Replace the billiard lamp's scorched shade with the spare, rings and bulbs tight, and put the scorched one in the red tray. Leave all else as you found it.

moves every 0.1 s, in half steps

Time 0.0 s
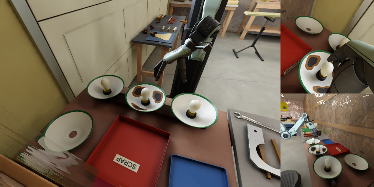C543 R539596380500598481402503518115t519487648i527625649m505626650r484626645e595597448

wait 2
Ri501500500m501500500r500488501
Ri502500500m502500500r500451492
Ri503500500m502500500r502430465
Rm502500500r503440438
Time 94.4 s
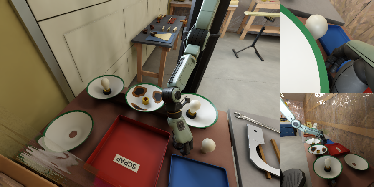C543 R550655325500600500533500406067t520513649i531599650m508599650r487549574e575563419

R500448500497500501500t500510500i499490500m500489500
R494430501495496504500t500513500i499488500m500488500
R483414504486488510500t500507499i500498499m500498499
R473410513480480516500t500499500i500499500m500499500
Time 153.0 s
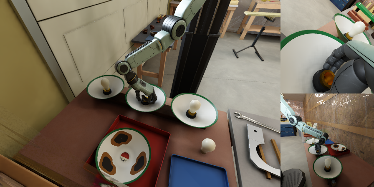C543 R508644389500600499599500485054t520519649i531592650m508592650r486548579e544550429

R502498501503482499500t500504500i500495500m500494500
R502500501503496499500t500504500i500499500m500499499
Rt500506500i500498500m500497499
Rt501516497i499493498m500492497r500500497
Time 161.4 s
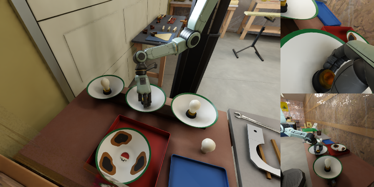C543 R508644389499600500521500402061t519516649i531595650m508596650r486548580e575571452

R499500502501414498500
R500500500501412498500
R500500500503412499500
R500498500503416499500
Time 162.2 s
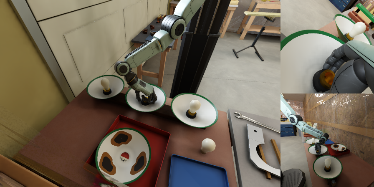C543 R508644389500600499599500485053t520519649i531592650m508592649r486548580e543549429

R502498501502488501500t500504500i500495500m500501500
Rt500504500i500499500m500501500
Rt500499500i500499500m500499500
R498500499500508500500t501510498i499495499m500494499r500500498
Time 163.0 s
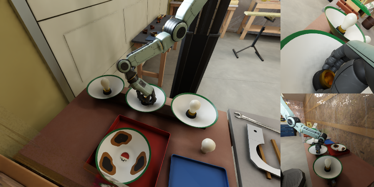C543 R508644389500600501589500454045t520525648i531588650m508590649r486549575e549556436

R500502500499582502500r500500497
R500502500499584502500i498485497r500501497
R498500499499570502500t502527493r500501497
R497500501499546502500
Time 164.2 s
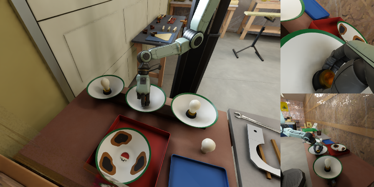C543 R508644389500600501484501401045t521525648i532588650m508589649r486552567e585574456

R497500501499562502500
R497500501499558502500
R497500501501554503500
R497500501502548501500t499527493
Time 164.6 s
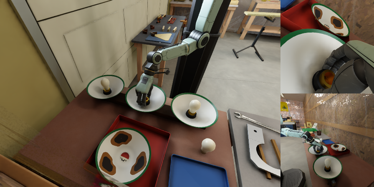C543 R508644389500600500442500418045t521524648i532587650m508589649r486552567e595576460

R497500501502546501500
R497500501501546503500
R498500503501546503500
R496500502500546500500
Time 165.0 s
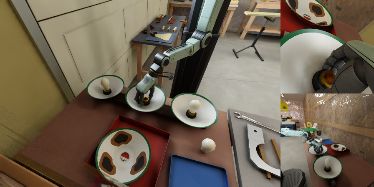C543 R509645389500600500417500444045t520524648i532587650m508589650r486552567e599576461

R496500502500548500500
R498500503502548501500
R498500503502550501500
R498500503503552499500
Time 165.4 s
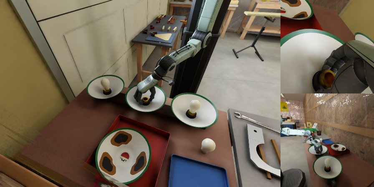C543 R508645389500600499402500478045t520524648i532587650m508588649r486552567e599576460

R498500503503556499500
R498500503503562499500
R498500503503566499500
R498502503503570499500
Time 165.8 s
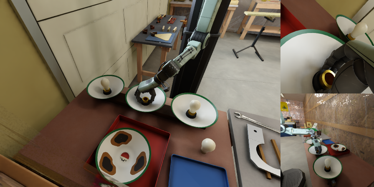C543 R508645389500600499403500524045t519523648i531586650m508588649r486552567e593575452

R500500504503576499500
R500500504503582499500
R500502504504584498500
R500500504504578498500
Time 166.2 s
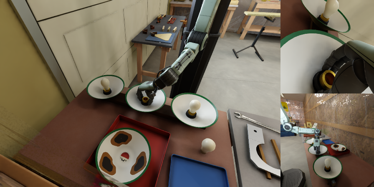C543 R508645389499600499434500575045t518523648i531586650m508588649r486552567e583570437

R500500504504568498500
R502500504504556498500t504528493
R502500504501550498500
R502500504501548498500
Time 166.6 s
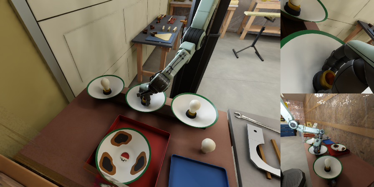C543 R508645389499600499474500597045t518523648i531586650m508588649r486552567e572564425

R501500503501546498500
R501500503502546497500
R501500503502546497500
R501500503501546498500
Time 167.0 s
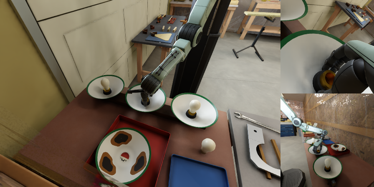C543 R508645389499600500509500600045t517523648i531586650m508588649r486552567e563556418

R502500501501546498500t506528493
R502500501501542498500
R502500501498538499500
R502500501498524499500
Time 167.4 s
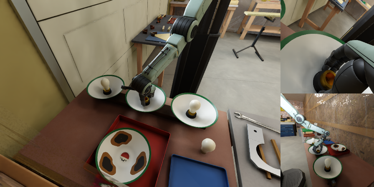C543 R508645389499600500540500592044t515524648i532586650m508589649r486552567e553547413

R500500500500498500500t509528494i497487497
hold
Rt511528493
hold
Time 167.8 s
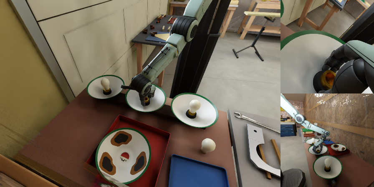C543 R508645389499600500539500592044t516524648i531586650m508589649r486552567e553548413

R500500500
Rt509526495i497488498m500488497
Rt504512499i499495499m500494499
Rt500499500i501500500m500499500
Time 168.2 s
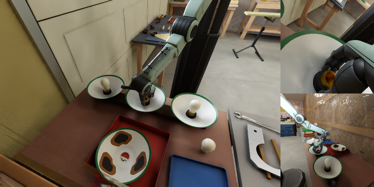C543 R508645389499600500539500592045t516523648i531586650m508589650r486552567e554548413

Ri500501500m500501500
R500500500
Rt501500500i499501500m500501500
Rt501499500i500502500m500502500
Rt501495500i500507500m500506500r500499502
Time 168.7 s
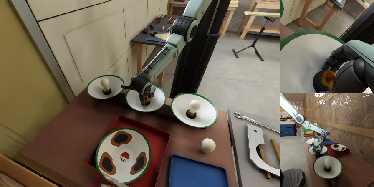C543 R508645389499600500539500592050t516521648i532589650m508591650r486552567e554548413

Rt503493500i499509500m500507500r500497507
Rt503495500i499506500m500504500r500497508
Rt502499501m500500499r500498508
Rm500498500r500499506
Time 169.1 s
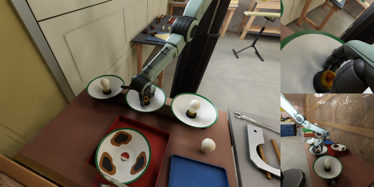C543 R508645389499600500540500592062t519515648i531596650m508597650r486549575e553548413

Rt501501500m500499500
Rr500500502
Rr500500501
R500500500500484500500
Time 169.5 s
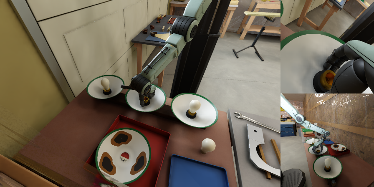C543 R508645389499600500538500592061t519516648i531596650m508596650r487548579e553548413

R500500500500462500500
R504500500500442500500
R504500500500430500500
R503500502500426500500
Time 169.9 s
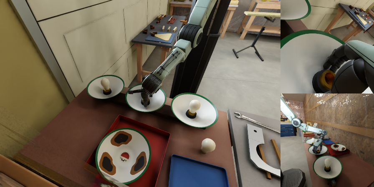C543 R508645389500600500493500600061t519516648i531596650m508596650r487548579e565558420

R502500501500426500500t500501500i500499500m500499500
R500502500500432500500t500504500i500496500m500496500
R500502500499440502500t500505500i500495500m500495500
R500500500501462503500i500495500m500495500
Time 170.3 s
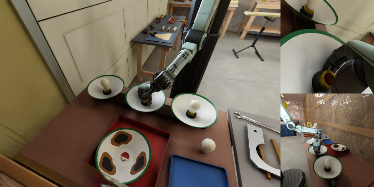C543 R508645390501600500447500585053t520519649i531592650m508592650r487548579e578568431

R502500501502486501500t500499500i500495500m500495500
R500500500500496500500t500499500i500495500m500495500
Ri500495500m500495500
Ri500499500m500495500
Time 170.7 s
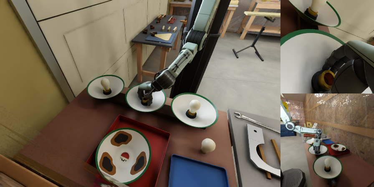C543 R508645390500600500444500583049t520518649i531588650m508587650r487548579e580569433

Rt500507499i500496499m500498499
Rt501518497i499492498m500493497r500501497
Rt502528495i499487497m500489496r500500496
Rt502528494i499486497m499488496
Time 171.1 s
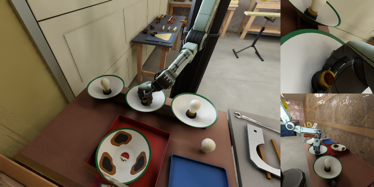C543 R508645390500600500444500583045t519522648i531587650m508586649r487549576e580569433

Rt502528494i499485497m499486496r500500497
Rr500500497
Ri498485497r500500497
R500500500500502500500r500501497
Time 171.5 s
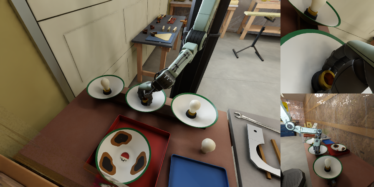C543 R508645390500600500445500583045t519522648i531586650m508585650r487549573e580569433

R501500498500514500500r500501497
R501500498500530500500
R500502500500540500500t505528494r500501497
R502500501498544499500
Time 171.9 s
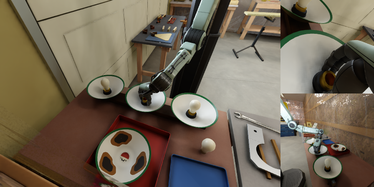C543 R508645389500600500464500593044t511522648i531585650m508587650r486550569e575566428

R503500502498532499500t512528495m499485495r500501498
R504500500501516498500t514528495m499484495r500501499
R502498501500496500500t516528495
Rt517528494
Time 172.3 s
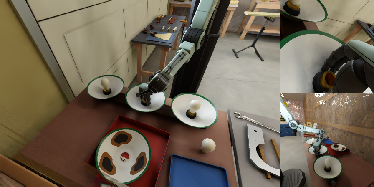C543 R508645389500600500469500595044t512522648i532584650m508586650r486551568e573564426

hold
Rt516529494
hold
Rt511518497i498492498m499491497
